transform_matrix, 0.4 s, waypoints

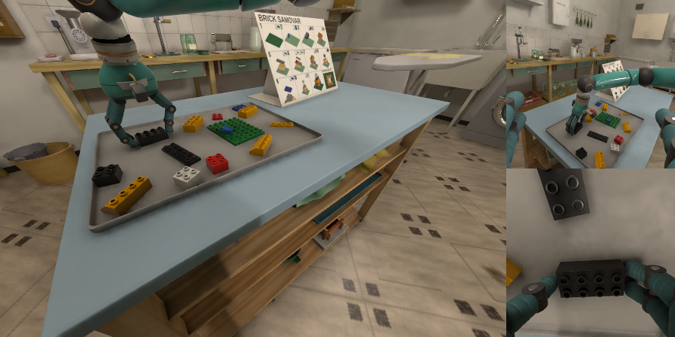R 592 -157 804, 15 -3 -99, 6 100 -2, 67, tips 0 -42 145, 12 42 147, -12 42 147. L 378 175 1135, 46 -89 -7, -89 -46 5, 126, tips 0 75 145, 12 -74 147, -12 -74 147. Base. Head -46 38. Camera 163 -62 982, 55 -57 -61, -72 -70 0
right matrix: -0.987 0.063 0.148 0.592 0.059 0.998 -0.031 -0.157 -0.149 -0.022 -0.989 0.804; gripper: 0.067; thumb: 0.000 -0.042 0.145; index: 0.012 0.042 0.147; middle: -0.012 0.042 0.147
left matrix: 0.071 -0.887 0.456 0.378 -0.039 -0.459 -0.888 0.175 0.997 0.045 -0.067 1.135; gripper: 0.126; thumb: 0.000 0.075 0.145; index: 0.012 -0.074 0.147; middle: -0.012 -0.074 0.147
base: 0.000 0.000 0.000
head: -0.801 0.662

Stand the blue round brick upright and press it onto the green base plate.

right matrix: -0.987 0.064 0.148 0.592 0.060 0.998 -0.032 -0.157 -0.149 -0.023 -0.989 0.807; gripper: 0.074; thumb: 0.000 -0.047 0.145; index: 0.012 0.046 0.147; middle: -0.012 0.046 0.146
left matrix: 0.071 -0.887 0.455 0.378 -0.039 -0.459 -0.888 0.175 0.997 0.045 -0.067 1.135
